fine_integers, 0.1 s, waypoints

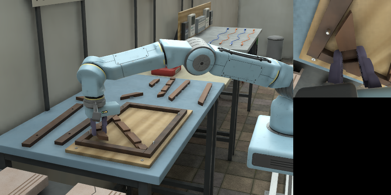R 636 421 47, 1 1 -100, -70 -71 -1, 23. Base. Camera 78 1372 530, 35 -88 -32, -93 -37 -1
63625,42122,4666,-28959,11944,-105,2260,0,0,0

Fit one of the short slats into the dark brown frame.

63732,42013,4121,-28960,11942,-106,23,-1,-22,0
